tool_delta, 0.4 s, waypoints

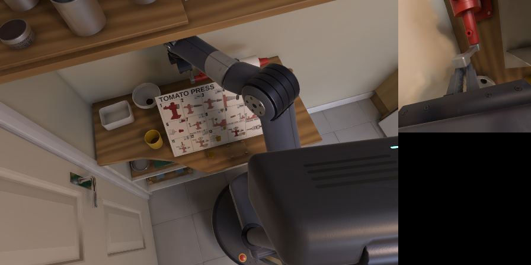R -104 710 604, -1 94 35, 24 34 -91, 9. Base. Camera 974, -6 91 40, 100 7 0

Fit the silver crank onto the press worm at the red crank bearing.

R519500502499505498491 B500501501
